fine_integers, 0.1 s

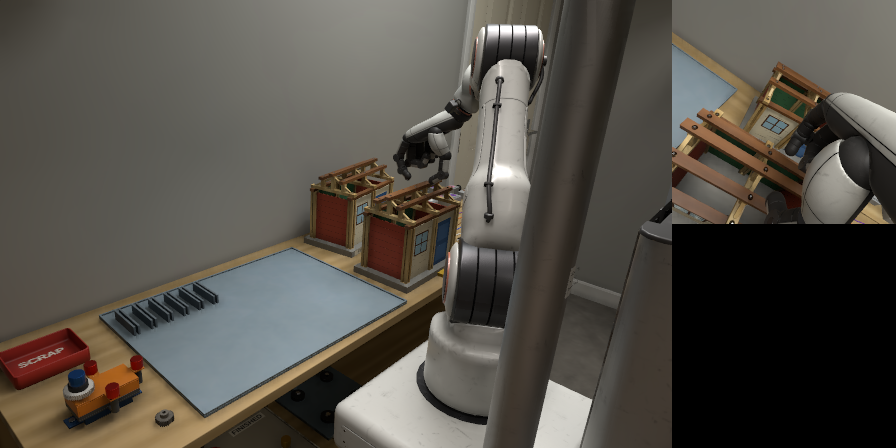R 500 -481 246, -4 6 -100, 100 3 -4, 34, tips 21 28 162, 22 105 163, 9 62 105, -14 58 93, -30 55 84. Base. Camera -208 623 616, 63 -69 -36, -73 -68 4
50011,-48074,24595,-21396,-22005,-155,3357,2123,2843,16179,2182,10475,16310,919,6185,10519,-1383,5762,9316,-3044,5527,8433,0,0,0

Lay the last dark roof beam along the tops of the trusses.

49049,-47141,28338,-21388,-22001,-144,3362,2121,2825,16178,2171,10472,16313,920,6182,10467,-1387,5722,9362,-3010,5541,8450,-4,-3,0
